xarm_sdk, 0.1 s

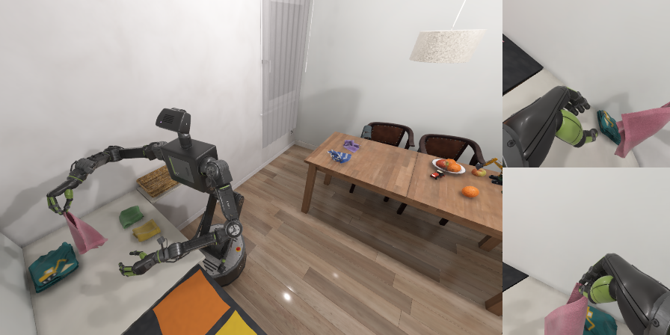R 576 -231 1161, 44 34 -83, 89 -9 44, 0, tips 16 41 124, 21 53 126, 3 49 126, -12 47 121, -28 49 109. L 537 27 929, 20 -97 -9, -98 -21 -1, 42, tips 15 -18 125, 21 -75 125, 4 -76 125, -13 -76 122, -27 -78 110. Base. Camera 636 794 1774, -69 -43 -58, -50 86 -4
right.set_servo_cartesian([576.4, -231.4, 1161.1, 152.2, -20.2, 94.5])
right.set_gripper_position(0)
right.move_thumb(15.9, 40.6, 124.4)
right.move_index(21.0, 53.4, 126.2)
right.move_middle(2.8, 48.9, 125.8)
right.move_ring(-12.3, 46.9, 121.4)
right.move_little(-28.1, 48.8, 109.5)
left.set_servo_cartesian([537.0, 27.4, 929.5, -175.1, -85.0, -83.1])
left.set_gripper_position(372)
left.move_thumb(14.9, -18.4, 124.6)
left.move_index(20.9, -75.0, 125.5)
left.move_middle(3.7, -75.7, 125.4)
left.move_ring(-12.6, -75.9, 121.9)
left.move_little(-27.4, -77.9, 109.5)
base.move(0.0, 0.0, 0.0)

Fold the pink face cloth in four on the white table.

right.set_servo_cartesian([576.3, -231.4, 1161.3, 152.3, -20.2, 94.6])
right.move_thumb(17.3, 62.2, 115.3)
right.move_index(19.7, 38.8, 120.1)
right.move_middle(4.2, 41.8, 121.6)
right.move_ring(-12.2, 46.5, 121.1)
right.move_little(-27.6, 49.6, 109.5)
left.set_servo_cartesian([537.0, 27.5, 929.5, -175.1, -85.1, -83.0])
left.set_gripper_position(369)
left.move_thumb(14.8, -18.3, 124.6)
left.move_index(21.0, -75.3, 125.5)
left.move_middle(3.6, -75.7, 125.5)
left.move_ring(-12.6, -75.7, 121.9)
left.move_little(-27.4, -77.8, 109.5)
base.move(0.1, 0.0, 0.0)
